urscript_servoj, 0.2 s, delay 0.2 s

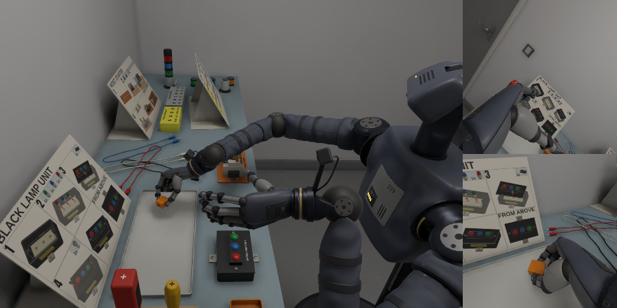R joints 74 41 -80 86 40 -53 108, 720 -172 61, 35 52 -78, 81 -58 -2, 12, tips 15 27 124, 15 64 125, 7 44 64, -10 41 57, -22 41 52. L joints 53 27 -23 136 21 -92 120, 533 112 349, 63 -76 -17, -76 -64 4, 96, tips 15 12 123, 21 -106 124, 4 -106 125, -13 -107 122, -28 -104 102. Torso joints 600. Base. Camera 566 624 753, -6 -84 -54, -100 4 5
servoj([1.2982, 0.7093, -1.3890, 1.5057, 0.6939, -0.9270, 1.8790]) # right
rq_move(223) # right
set_thumb([0.015, 0.027, 0.124]) # right
set_index([0.015, 0.064, 0.125]) # right
set_middle([0.007, 0.044, 0.064]) # right
set_ring([-0.010, 0.041, 0.057]) # right
set_little([-0.022, 0.041, 0.052]) # right
servoj([0.9192, 0.4777, -0.3994, 2.3814, 0.3751, -1.6044, 2.1007]) # left
rq_move(0) # left
set_thumb([0.015, 0.012, 0.123]) # left
set_index([0.021, -0.106, 0.124]) # left
set_middle([0.004, -0.106, 0.125]) # left
set_ring([-0.013, -0.107, 0.122]) # left
set_little([-0.028, -0.104, 0.102]) # left
set_torso([0.600])
set_base([0.000, 0.000, 0.0000])

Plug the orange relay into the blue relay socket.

servoj([1.3378, 0.8898, -1.4243, 1.5813, 1.0782, -0.7203, 1.4081]) # right
rq_move(255) # right
set_thumb([0.017, 0.047, 0.118]) # right
set_index([0.018, 0.045, 0.119]) # right
set_middle([0.007, 0.045, 0.063]) # right
set_ring([-0.011, 0.044, 0.055]) # right
set_little([-0.022, 0.042, 0.050]) # right
servoj([0.9173, 0.4783, -0.3998, 2.3825, 0.3735, -1.6041, 2.1013]) # left
set_base([0.000, 0.000, -0.0002])
